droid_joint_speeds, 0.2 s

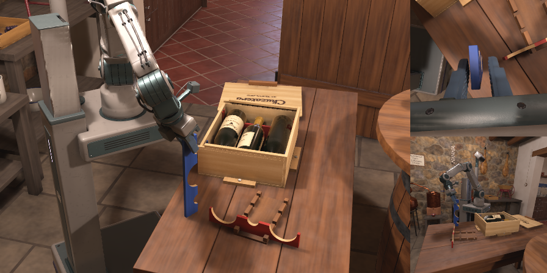R joints 113 31 18 91 17 71 -120, 60 -507 229, 45 13 -89, 27 -96 0, 24. Torso joints 516. Base. Camera -449 -1513 913, 42 76 -50, 88 -48 0

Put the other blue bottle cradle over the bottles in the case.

[0.30, 0.34, 0.14, -0.16, 0.43, 0.33, -0.33, 0.78, 0.000, 0.000, 0.000, 0.00]
